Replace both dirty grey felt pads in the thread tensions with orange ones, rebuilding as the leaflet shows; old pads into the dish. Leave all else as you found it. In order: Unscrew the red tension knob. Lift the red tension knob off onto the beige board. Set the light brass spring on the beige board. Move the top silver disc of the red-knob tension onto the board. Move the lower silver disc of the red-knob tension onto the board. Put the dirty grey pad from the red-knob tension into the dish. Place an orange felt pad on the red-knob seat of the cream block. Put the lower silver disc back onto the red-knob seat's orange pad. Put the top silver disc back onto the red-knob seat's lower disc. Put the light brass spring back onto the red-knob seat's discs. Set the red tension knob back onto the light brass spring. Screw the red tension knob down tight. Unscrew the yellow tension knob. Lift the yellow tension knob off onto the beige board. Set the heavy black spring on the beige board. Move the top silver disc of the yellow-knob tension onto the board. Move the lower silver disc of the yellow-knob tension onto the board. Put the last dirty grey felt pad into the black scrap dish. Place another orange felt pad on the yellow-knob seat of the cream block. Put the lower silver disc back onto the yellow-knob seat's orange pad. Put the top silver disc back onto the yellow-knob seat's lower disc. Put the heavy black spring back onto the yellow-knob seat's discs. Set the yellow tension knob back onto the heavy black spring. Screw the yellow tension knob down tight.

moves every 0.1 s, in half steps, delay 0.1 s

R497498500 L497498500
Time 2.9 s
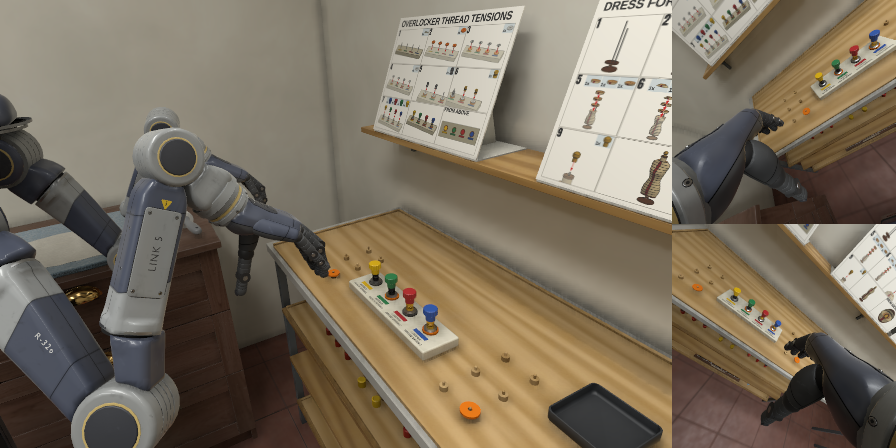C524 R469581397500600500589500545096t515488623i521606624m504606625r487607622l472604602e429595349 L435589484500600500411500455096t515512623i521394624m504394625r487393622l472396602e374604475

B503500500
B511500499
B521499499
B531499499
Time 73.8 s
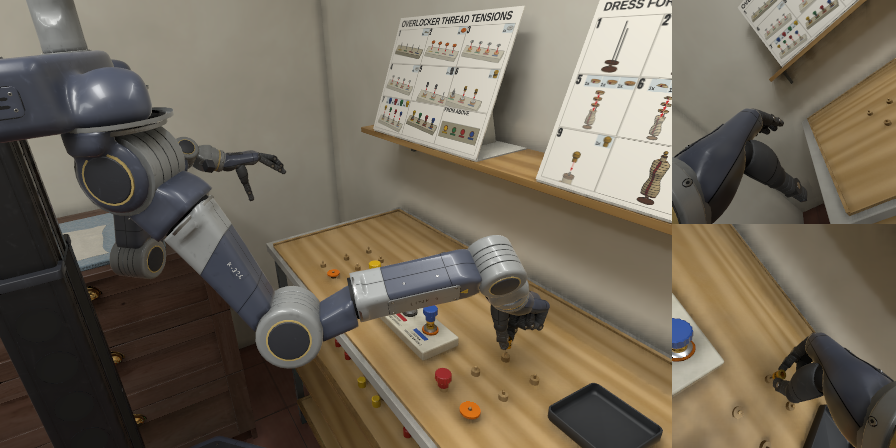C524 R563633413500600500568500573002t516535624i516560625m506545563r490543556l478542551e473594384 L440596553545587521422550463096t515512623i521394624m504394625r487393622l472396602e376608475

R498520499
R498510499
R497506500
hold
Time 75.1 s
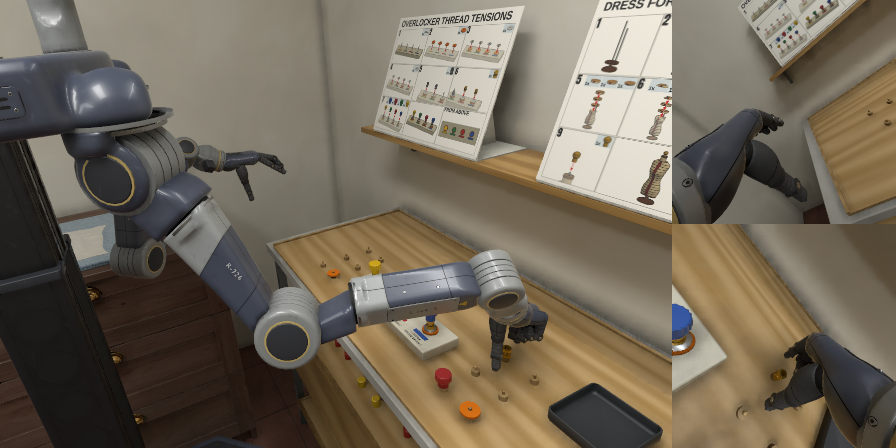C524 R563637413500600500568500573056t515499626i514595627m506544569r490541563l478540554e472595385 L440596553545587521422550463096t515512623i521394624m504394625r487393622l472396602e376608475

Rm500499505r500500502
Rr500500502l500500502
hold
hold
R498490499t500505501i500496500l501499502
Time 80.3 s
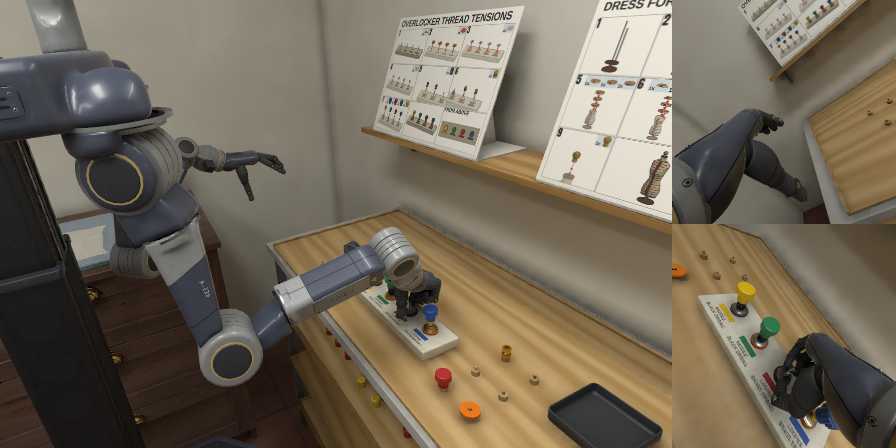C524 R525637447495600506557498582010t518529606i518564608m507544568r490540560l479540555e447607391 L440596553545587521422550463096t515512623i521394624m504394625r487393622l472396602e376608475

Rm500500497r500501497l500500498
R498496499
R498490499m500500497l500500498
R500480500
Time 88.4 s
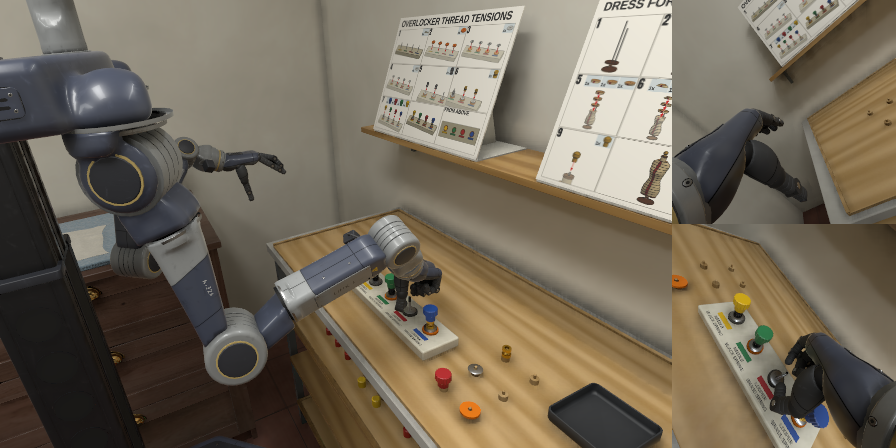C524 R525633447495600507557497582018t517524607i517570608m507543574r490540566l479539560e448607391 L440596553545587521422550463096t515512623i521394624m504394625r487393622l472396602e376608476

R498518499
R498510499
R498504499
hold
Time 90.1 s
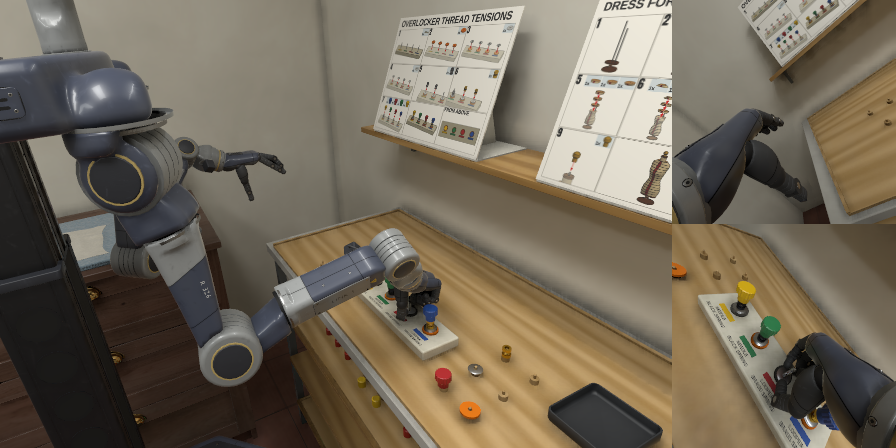C524 R525638447495600507557497582010t517528607i518563608m507543572r490540564l479540558e447607391 L440596553545587521422550463096t515512623i521394624m504394625r487393622l472396602e376608476

Rt501509496i502489494m500500497r500500497l501501498
Rm500500497r500500497l501501498
Ri502489495m500500497r500500497l501501498
hold
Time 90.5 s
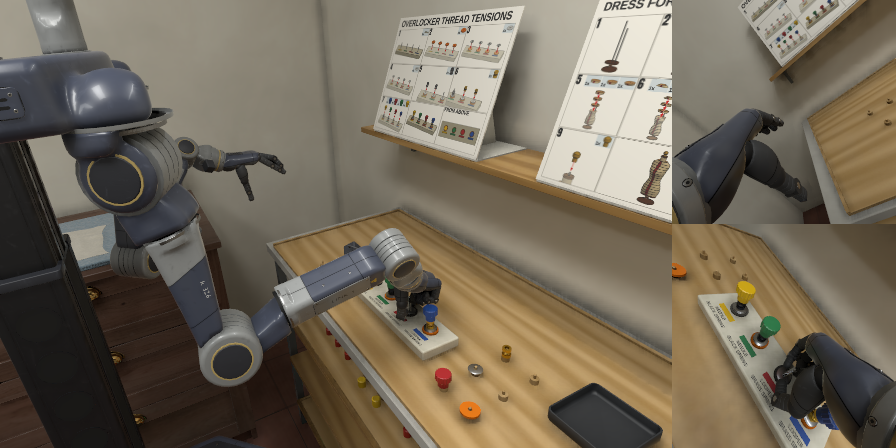C524 R525638447495600507557497582010t518529607i518563608m507543568r490540560l479541555e447607391 L440596553545587521422550463096t515512623i521394624m504394625r487393622l472396602e376608476

Rt500509496m500500497r500501497l500500498
hold
R498498499m500500497r500501498l500500498
R498492499
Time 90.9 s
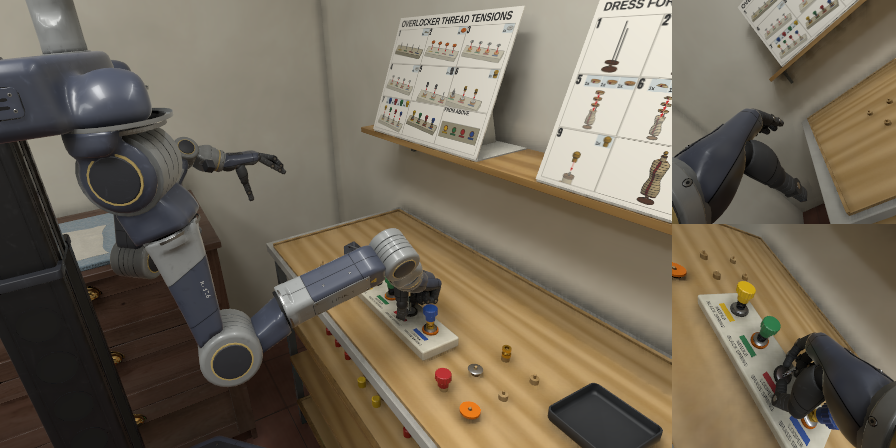C524 R525638447495600507557497582009t517529607i519563609m507543565r490541558l479541553e447607391 L440596553545587521422550463096t515512623i521394624m504394625r487393622l472396602e376608476

R500480500m500501498r499501498l500501498
R498468499
R497458500e517494493
R498450499
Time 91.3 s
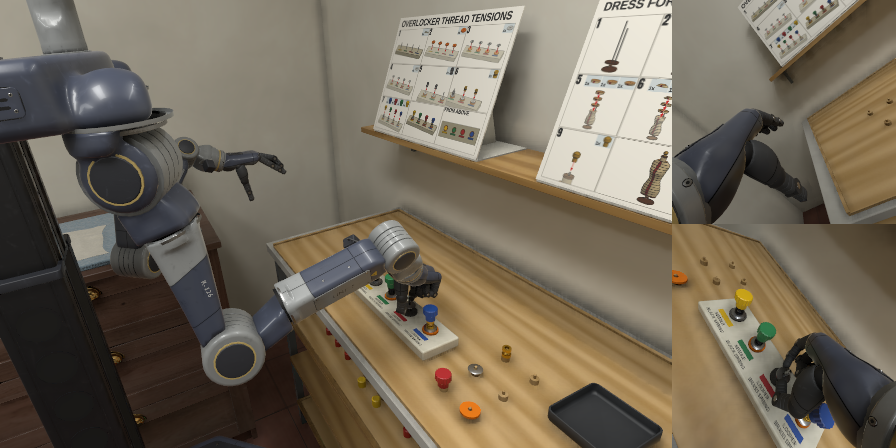C524 R525631447495600507557497582010t517529607i519563609m507544563r490542556l478542551e449607391 L440596553545587521422550463096t515512623i521394624m504394625r487393622l472396602e376608475

R505450488
R514458472
R525468453
R534478437
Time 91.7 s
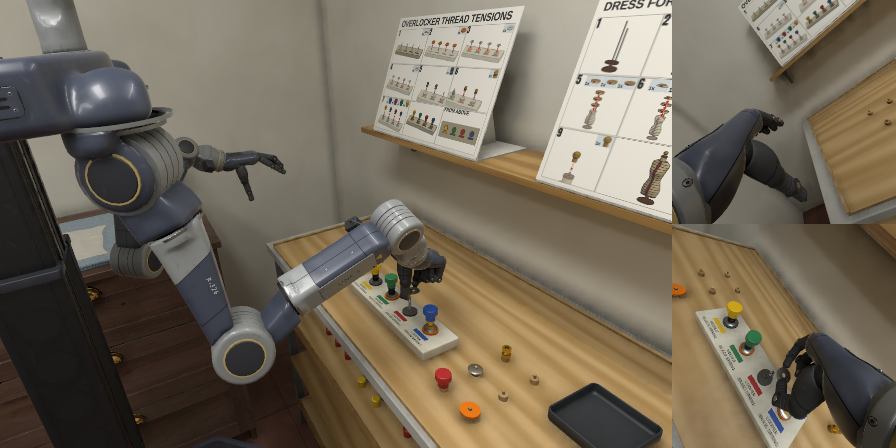C524 R527623443495600507557497582010t517529607i519563609m507544563r490542556l478542551e452606390 L440596553545587521422550463096t515512623i521394624m504394625r487393622l472396602e376608475

R539486428
R540492423
R540504423
R540516426
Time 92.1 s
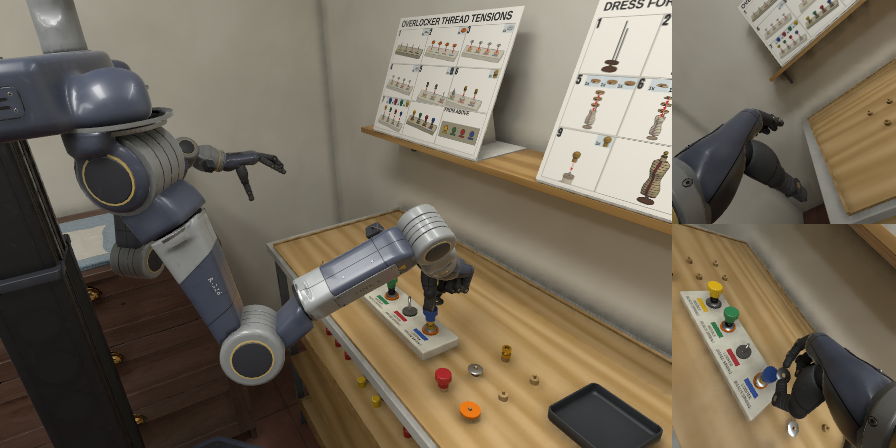C524 R537621425495600507557497582010t517529607i519563609m507544563r490542556l478542551e459603386 L440596553545587521422550463096t515512623i521394624m504394625r487393622l472396602e376608475

R539524430
R536530431
R530530441
R521526457
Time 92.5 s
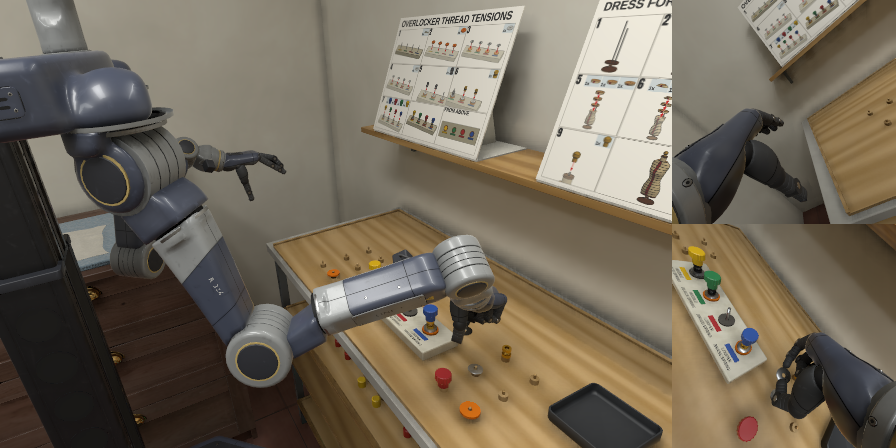C524 R545627411495600507557497582010t517529607i519563609m507544563r490542556l478542551e462601383 L440596553545587521422550463096t515512623i521394624m504394625r487393622l472396602e376608475

R512518474
R505510488
R501504496
hold
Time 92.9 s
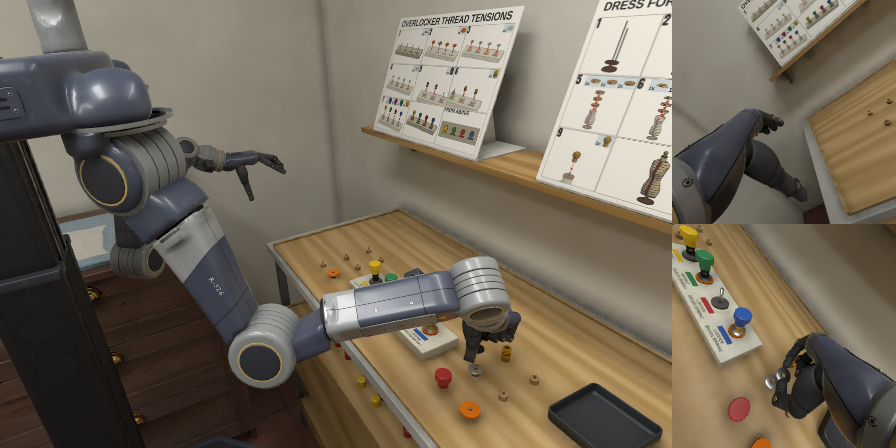C524 R547631406495600507557497582010t517529607i519563609m507544563r490542556l478542551e464600381 L440596553545587521422550463096t515512623i521394624m504394625r487393622l472396602e376608475

hold
hold
R497514500
R499532502
R499538502
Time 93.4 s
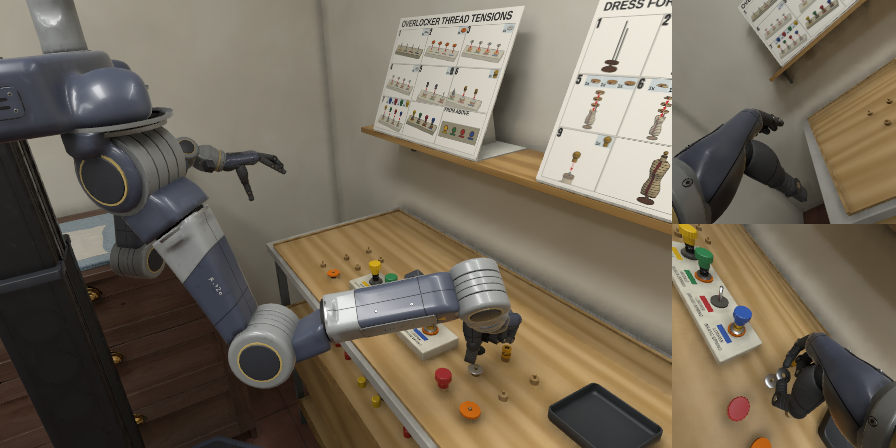C524 R547632406495600507557497582010t517529607i519563609m507544563r490542556l478542551e464600381 L440596553545587521422550463096t515512623i521394624m504394625r487393622l472396602e376608475

R497536500
R497528500
R497518500
R498510499
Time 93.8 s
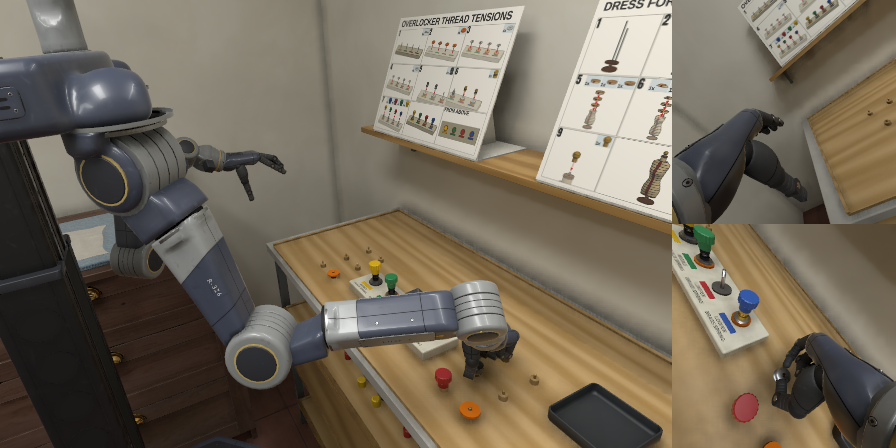C524 R547640406495600507557497582010t517529607i519563609m507544563r490542556l478542551e462601382 L440596553545587521422550463096t515512623i521394624m504394625r487393622l472396602e376608475

Rt502509495m500501499r500501500
hold
hold
Rt500505498i500494498
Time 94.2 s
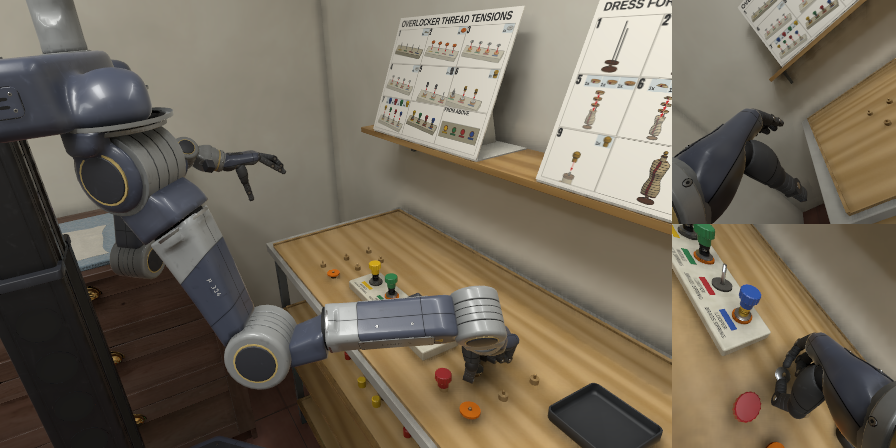C524 R547641406495600507557497582010t518529607i519563609m507545562r490543556l478542551e462601382 L440596553545587521422550463096t515512623i521394624m504394625r487393622l472396602e376608475

Rt499500500i500499500m500499501r500499500
Rt499498500i500501500
R497498500t499497500i500503499
Rt499495500i500505500
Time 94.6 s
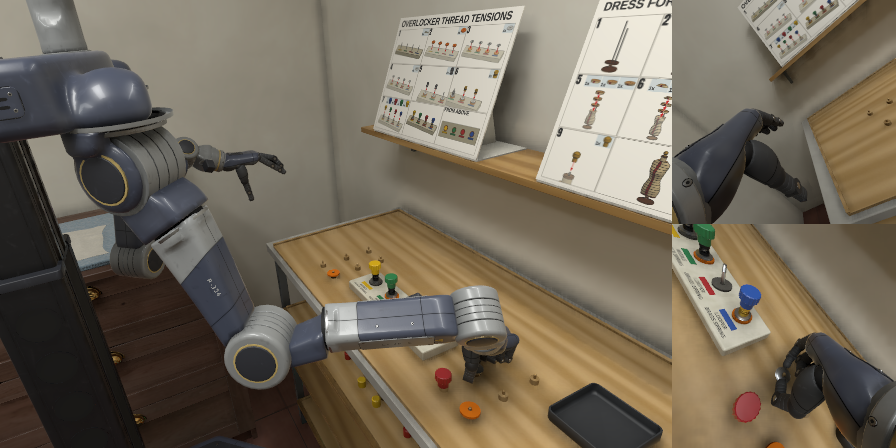C524 R547641406495600507557497582011t517528607i518563609m507544563r490542556l478542551e462601382 L440596553545587521422550463096t515512623i521394624m504394625r487393622l472396602e376608475

Rt499492501i499510500m500499504r500498502l500499501
Rt500495499i499507499m500499507r500499506l500498505
Rm500499507r500499505l500499504
R500496500t500500499i499501499m500500506l501498504
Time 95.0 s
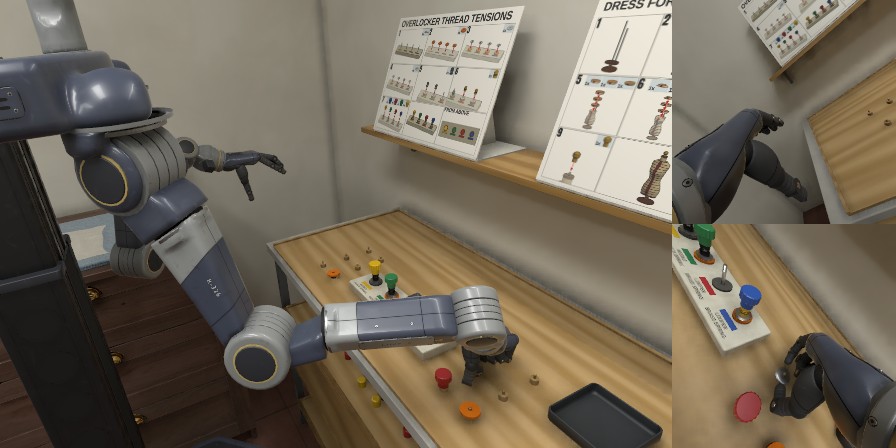C524 R547641406495600507557497582022t517521607i518572609m507543567r490540558l478540552e462601382 L440596553545587521422550463096t515512623i521394624m504394625r487393622l472396602e376608475

R500494500m499500504r500501504l501499504
R497490500500498500500m499501503l501499504
R497482500r500501503
R498472499r500500502
